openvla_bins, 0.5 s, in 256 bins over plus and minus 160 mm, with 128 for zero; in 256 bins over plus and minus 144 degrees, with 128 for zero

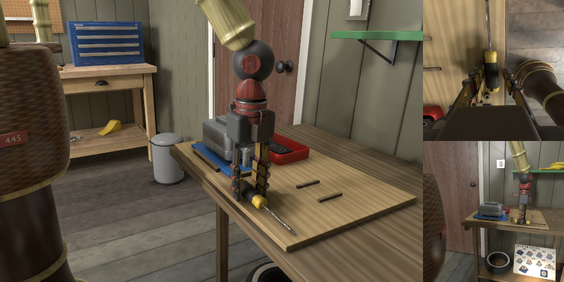R 82 107 686, 0 94 35, -89 16 -42, 44. Base. Camera 377, 0 -94 -34

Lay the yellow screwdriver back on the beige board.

129 122 126 128 128 128 97 128 128 128
